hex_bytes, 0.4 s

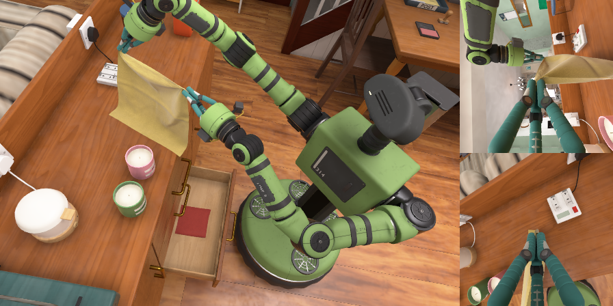R -242 565 711, -59 81 8, 5 -7 100, 3. L -38 563 550, -70 -5 71, 18 95 24, 4. Camera 1383, 11 83 54, 99 -13 0

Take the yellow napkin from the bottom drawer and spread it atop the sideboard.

A6B6097BD87FA6B8A7FFF57B55281091E6FC61CFFF
